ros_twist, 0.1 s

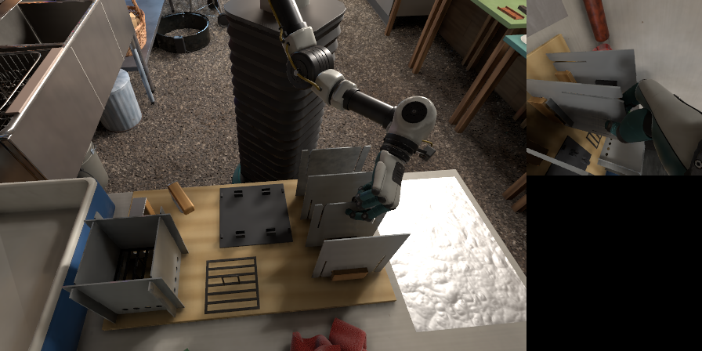R 524 -482 173, -47 -47 -75, 71 -71 0, 0, tips 15 41 124, 24 52 126, 6 53 124, -10 40 58, -21 40 53. Base. Camera 588 -864 710, -40 48 -78, 77 64 0

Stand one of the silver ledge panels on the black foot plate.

twist: {linear: {x: 0.000, y: 0.004, z: 0.043}, angular: {x: 0.00, y: 0.00, z: 0.00}}
gripper: {position: 0.000}
thumb: {thumb_x: 0.000, thumb_y: 0.000, thumb_z: 0.000}
index: {index_x: 0.000, index_y: 0.000, index_z: 0.000}
middle: {middle_x: 0.000, middle_y: 0.000, middle_z: 0.000}
ring: {ring_x: 0.000, ring_y: 0.000, ring_z: 0.000}
little: {little_x: 0.000, little_y: 0.000, little_z: 0.000}
cmd_vel: {linear: {x: 0.000, y: 0.000}, angular: {z: 0.00}}
